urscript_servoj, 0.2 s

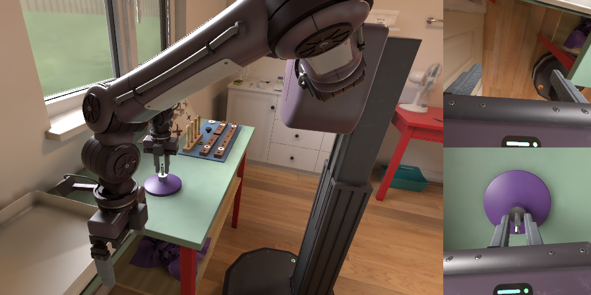R joints 93 -7 -126 65 -57 17 -111, 515 41 73, 0 0 -100, -99 -12 0, 22. L joints -38 118 8 100 -54 16 117, 424 463 155, 0 0 -100, 0 -100 0, 110. Torso joints 770. Base. Camera 212 782 568, 11 -89 -45, -98 -16 7
servoj([1.6276, -0.1180, -2.2012, 1.1347, -0.9933, 0.3031, -1.9359]) # right
rq_move(204) # right
servoj([-0.6550, 2.0605, 0.1451, 1.7461, -0.9474, 0.2824, 2.0383]) # left
rq_move(0) # left
set_torso([0.770])
set_base([0.000, 0.000, 0.0000])

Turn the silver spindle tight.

servoj([1.6273, -0.1199, -2.2066, 1.1328, -0.9898, 0.3084, -2.3974]) # right
servoj([-0.6592, 2.0605, 0.1462, 1.7451, -0.9449, 0.2813, 2.0387]) # left
set_torso([0.771])
